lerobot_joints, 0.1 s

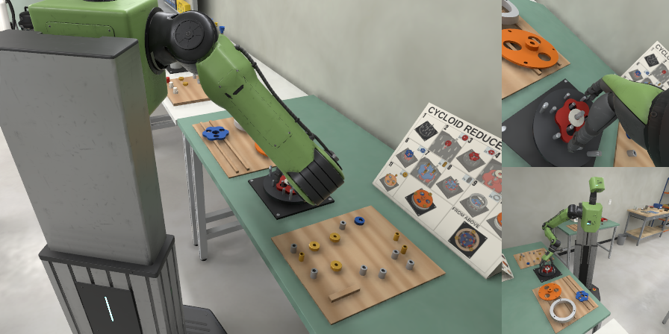R joints -34 48 130 -77 78, 308 -371 914, 0 -3 -100, 72 -69 3, 96, tips 16 -11 123, 22 103 125, 6 99 126, -10 41 66. Torso joints 812. Base. Camera -635 -392 1570, 82 13 -56, 17 -99 2
{"j1.pos": -34.4, "j2.pos": 48.1, "j3.pos": 130.3, "j4.pos": -77.0, "j5.pos": 78.4, "grip.pos": 100, "thumb_x.pos": 15.6, "thumb_y.pos": -11.2, "thumb_z.pos": 123.3, "index_x.pos": 22.2, "index_y.pos": 103.3, "index_z.pos": 125.1, "middle_x.pos": 5.8, "middle_y.pos": 98.9, "middle_z.pos": 125.7, "ring_x.pos": -10.1, "ring_y.pos": 40.6, "ring_z.pos": 65.9, "t1.pos": 812.1, "forward.pos": 0.0, "left.pos": 0.0, "turn_left.pos": 0.0}

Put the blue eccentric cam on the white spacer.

{"j1.pos": -34.4, "j2.pos": 48.2, "j3.pos": 130.3, "j4.pos": -77.0, "j5.pos": 78.5, "grip.pos": 100, "thumb_x.pos": 15.2, "thumb_y.pos": -12.6, "thumb_z.pos": 122.7, "index_x.pos": 23.4, "index_y.pos": 106.0, "index_z.pos": 124.7, "middle_x.pos": 6.5, "middle_y.pos": 106.4, "middle_z.pos": 125.0, "ring_x.pos": -10.1, "ring_y.pos": 40.6, "ring_z.pos": 66.0, "t1.pos": 812.1, "forward.pos": -0.2, "left.pos": 0.0, "turn_left.pos": 0.0}
